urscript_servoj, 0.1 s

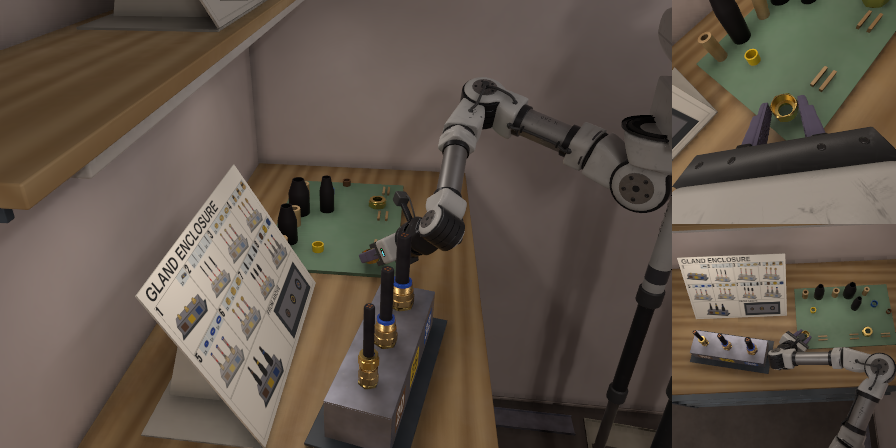R joints 29 105 -107 121 -127 100 129, 750 89 42, 64 -46 -61, -58 -81 -1, 38. Torso joints 627. Base. Camera 563 1127 708, 22 -84 -49, -97 -24 -1
servoj([0.5123, 1.8328, -1.8655, 2.1091, -2.2162, 1.7504, 2.2478])
rq_move(167)
set_torso([0.627])
set_base([0.000, 0.000, 0.0000])

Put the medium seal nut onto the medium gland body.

servoj([0.5899, 1.8252, -1.7744, 2.0890, -2.1012, 1.6571, 2.1273])
rq_move(189)
